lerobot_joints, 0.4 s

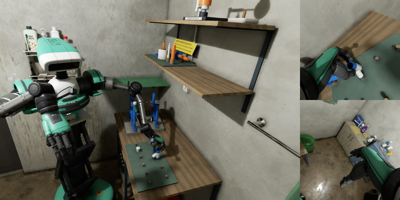R joints 92 48 -61 97 -113 94 -138, 536 -206 501, 0 0 -100, 100 0 0, 96, tips 15 -12 123, 21 106 124, 4 106 125, -13 107 122, -28 104 102. L joints 77 56 -109 86 43 -69 113, 508 406 99, 0 1 -100, -47 -88 0, 31, tips 15 -23 124, 23 -70 125, 6 -69 125, -10 -40 66, -22 -39 59. Torso joints 391. Base. Camera 1085 -368 939, -61 68 -42, 72 69 7
{"right_j1.pos": 91.6, "right_j2.pos": 48.2, "right_j3.pos": -60.8, "right_j4.pos": 97.3, "right_j5.pos": -112.9, "right_j6.pos": 93.6, "right_j7.pos": -137.7, "right_grip.pos": 100, "right_thumb_x.pos": 14.9, "right_thumb_y.pos": -12.0, "right_thumb_z.pos": 123.1, "right_index_x.pos": 21.1, "right_index_y.pos": 105.6, "right_index_z.pos": 124.2, "right_middle_x.pos": 3.9, "right_middle_y.pos": 106.3, "right_middle_z.pos": 125.3, "right_ring_x.pos": -12.6, "right_ring_y.pos": 106.7, "right_ring_z.pos": 121.6, "right_little_x.pos": -28.2, "right_little_y.pos": 104.4, "right_little_z.pos": 102.2, "left_j1.pos": 77.0, "left_j2.pos": 56.1, "left_j3.pos": -108.7, "left_j4.pos": 85.9, "left_j5.pos": 43.3, "left_j6.pos": -69.0, "left_j7.pos": 112.7, "left_grip.pos": 32, "left_thumb_x.pos": 15.1, "left_thumb_y.pos": -23.2, "left_thumb_z.pos": 124.4, "left_index_x.pos": 23.4, "left_index_y.pos": -69.8, "left_index_z.pos": 125.0, "left_middle_x.pos": 5.8, "left_middle_y.pos": -69.0, "left_middle_z.pos": 125.3, "left_ring_x.pos": -9.8, "left_ring_y.pos": -40.3, "left_ring_z.pos": 66.1, "left_little_x.pos": -21.5, "left_little_y.pos": -39.5, "left_little_z.pos": 59.4, "t1.pos": 391.2, "forward.pos": 0.0, "left.pos": 0.0, "turn_left.pos": 0.0}

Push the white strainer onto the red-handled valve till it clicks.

{"right_j1.pos": 91.8, "right_j2.pos": 48.0, "right_j3.pos": -60.7, "right_j4.pos": 97.2, "right_j5.pos": -112.8, "right_j6.pos": 93.7, "right_j7.pos": -137.8, "right_grip.pos": 100, "right_thumb_x.pos": 14.9, "right_thumb_y.pos": -12.0, "right_thumb_z.pos": 123.1, "right_index_x.pos": 21.1, "right_index_y.pos": 105.6, "right_index_z.pos": 124.3, "right_middle_x.pos": 3.9, "right_middle_y.pos": 106.3, "right_middle_z.pos": 125.3, "right_ring_x.pos": -12.6, "right_ring_y.pos": 106.7, "right_ring_z.pos": 121.6, "right_little_x.pos": -28.2, "right_little_y.pos": 104.3, "right_little_z.pos": 102.2, "left_j1.pos": 78.9, "left_j2.pos": 55.3, "left_j3.pos": -111.7, "left_j4.pos": 85.4, "left_j5.pos": 44.2, "left_j6.pos": -67.9, "left_j7.pos": 113.8, "left_grip.pos": 22, "left_thumb_x.pos": 15.1, "left_thumb_y.pos": -27.0, "left_thumb_z.pos": 124.5, "left_index_x.pos": 23.4, "left_index_y.pos": -63.3, "left_index_z.pos": 125.6, "left_middle_x.pos": 6.3, "left_middle_y.pos": -63.7, "left_middle_z.pos": 125.5, "left_ring_x.pos": -9.9, "left_ring_y.pos": -40.2, "left_ring_z.pos": 65.5, "left_little_x.pos": -20.9, "left_little_y.pos": -39.5, "left_little_z.pos": 58.7, "t1.pos": 390.0, "forward.pos": 0.0, "left.pos": 0.0, "turn_left.pos": 0.0}
